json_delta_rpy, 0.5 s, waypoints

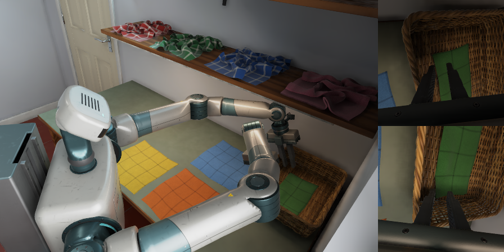R 692 57 859, 27 -34 -90, 52 -74 43, 26. L 856 173 858, 30 -33 -90, 52 -73 44, 26. Base. Camera 208 -545 1647, 20 79 -58, 98 -21 4

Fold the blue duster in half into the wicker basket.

{"right": {"position": {"x": -11.2, "y": 15.1, "z": 54.3}, "rotation": {"roll": -1.5, "pitch": -5.5, "yaw": 2.0}, "grip": 0.22}, "left": {"position": {"x": -11.1, "y": 15.7, "z": 54.6}, "rotation": {"roll": -6.7, "pitch": -4.3, "yaw": 0.3}, "grip": 0.22}}
